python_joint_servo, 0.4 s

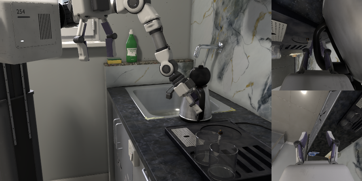R joints 136 1 75 -1 -55 19, 670 -258 389, 11 0 -99, 33 94 3, 61. L joints 103 7 79 -2 18 -15, 740 318 93, 66 5 -75, 11 98 16, 25. Torso joints 790. Camera 1056 -725 470, -50 82 -27, 85 52 -1
right.servo_j([2.379, 0.017, 1.309, -0.018, -0.957, 0.332])
right.gripper.move(0.061)
left.servo_j([1.793, 0.127, 1.386, -0.031, 0.320, -0.268])
left.gripper.move(0.025)
torso.move(0.790)

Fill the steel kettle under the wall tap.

left.servo_j([1.788, 0.126, 1.382, -0.012, 0.315, -0.289])
left.gripper.move(0.041)
